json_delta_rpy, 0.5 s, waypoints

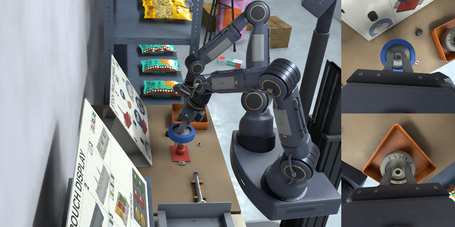R 303 -313 47, 0 0 -100, 62 -79 0, 35. L 392 -80 121, 26 -22 -94, -65 -76 0, 22. Camera 742 1247 1025, -19 -83 -52, -98 19 6

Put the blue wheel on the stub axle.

{"right": {"position": {"x": -0.1, "y": 0.0, "z": 0.0}}, "left": {"position": {"x": 0.2, "y": 0.1, "z": -37.9}, "rotation": {"roll": -0.2, "pitch": -0.2, "yaw": -0.1}, "grip": 0.32}}
